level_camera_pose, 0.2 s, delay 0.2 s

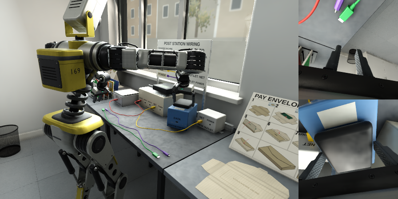R 220 349 1028, 12 97 22, -86 0 51, 110. L -377 414 1227, -40 87 30, -60 0 -80, 33. Base. Camera 1248, 1 31 95, 100 -2 0
R555587507512597522414500551110 L406603557460587530440500420033 B500500500

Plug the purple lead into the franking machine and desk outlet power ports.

R554576503514597522415500552110
